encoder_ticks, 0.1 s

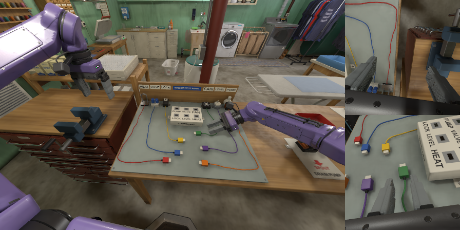R joints 107 43 57 81 6 -73 106, 554 -119 54, -13 81 -57, 99 17 0, 31. L joints 152 57 52 89 68 138 154, 462 362 276, 0 0 -100, 0 100 0, 94. Torso joints 663. Base. Camera 131 14 525, 72 12 -69, 17 -99 0
3269,2542,2691,2966,2121,1215,3257,31,3783,2695,2636,3062,2823,3613,3797,94,663,0,0,2048

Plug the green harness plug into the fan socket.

3264,2536,2691,2967,2119,1226,3252,31,3783,2695,2635,3062,2823,3613,3797,94,663,0,0,2048
